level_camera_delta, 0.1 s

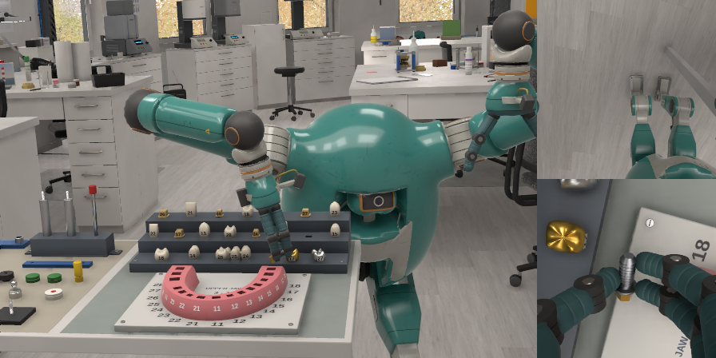R 1 452 1384, 23 97 0, 16 -4 -99, 9, tips 0 -13 146, 12 14 146, -12 13 147. L 426 302 1383, 0 100 0, -100 0 -3, 126, tips 0 75 145, 12 -74 147, -12 -74 147. Base. Camera 510, -1 22 97, 100 4 0

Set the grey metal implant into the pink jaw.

R493499498502547512491t500507498i500496499m500493498 L500500500 B500500500
